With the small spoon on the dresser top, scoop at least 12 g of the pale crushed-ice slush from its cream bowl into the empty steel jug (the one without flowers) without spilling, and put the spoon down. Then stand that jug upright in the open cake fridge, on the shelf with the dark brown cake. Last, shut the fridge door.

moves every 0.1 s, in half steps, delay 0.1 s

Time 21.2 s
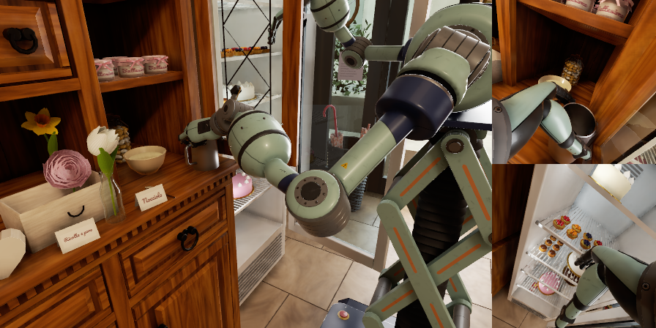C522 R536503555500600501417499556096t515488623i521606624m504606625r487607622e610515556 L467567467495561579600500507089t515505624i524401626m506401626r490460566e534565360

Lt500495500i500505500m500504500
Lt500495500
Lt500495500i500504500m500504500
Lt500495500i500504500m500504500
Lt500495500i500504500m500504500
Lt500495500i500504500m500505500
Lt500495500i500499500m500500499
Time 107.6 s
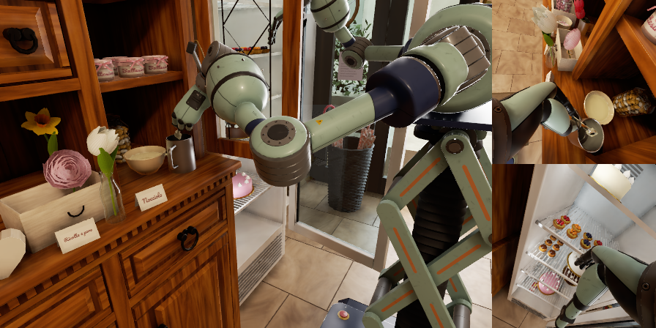C522 R536503555500600501417499556096t515488623i521606624m504606625r487607622e610515556 L456551449465561571547445569000t516460624i517445625m507455562r490457555e519543365

L502506489525484480500
L503506490525484480500e501510512
L503506490525484480500
L503506490525482480500
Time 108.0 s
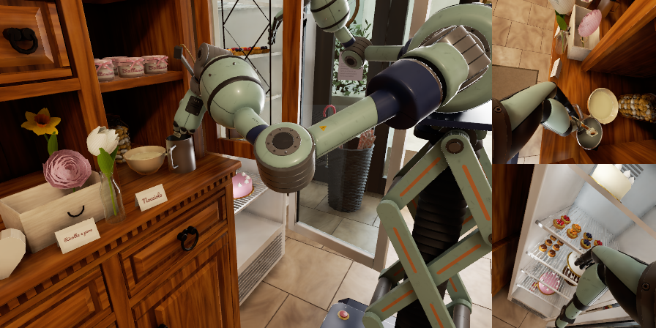C522 R536503555500600501417499556096t515488623i521606624m504606625r487607622e610515556 L456552448465552578529427562000t516460624i517445625m507455562r490457555e520545363

L505506494525482480500
L504506495525484480500
L504506495526484481500
L504506495525484480500
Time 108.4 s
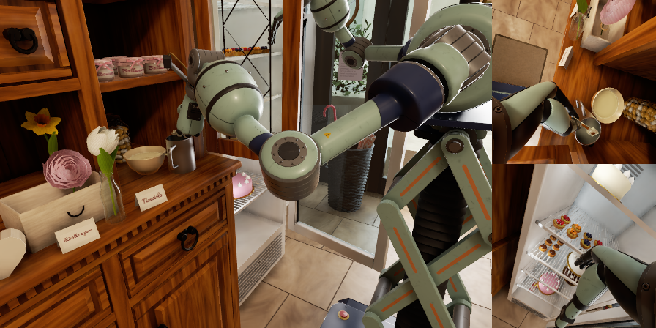C522 R536503555500600501417499556096t515488623i521606624m504606625r487607622e610515557 L456553447462542582509413549000t516460624i517445625m507455562r490457555e522548362

L493506493524482478500
L477504492522482479500
L457504489521482478500
L444502486517482478500
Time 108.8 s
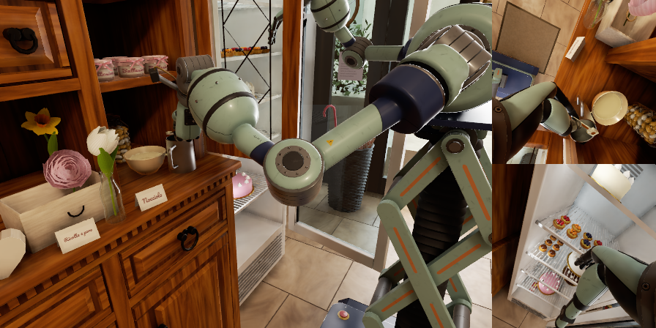C522 R536503555500600501417499556096t515488623i521606624m504606625r487607622e610515557 L452554446457534584488406532000t516460624i517445625m507455562r490457555e524552363

L445502485505482479500
L454502484490484480500
L464504484480488480500
L471508487474490481500
